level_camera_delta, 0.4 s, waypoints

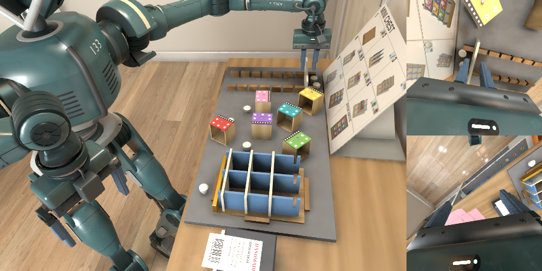R -236 449 312, 0 100 0, 60 0 80, 110. L 283 595 936, 0 100 0, -98 0 21, 24. Base. Camera 706, -8 68 73, 99 11 0

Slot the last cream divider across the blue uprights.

R500500500 L500542502501500500500 B500500500
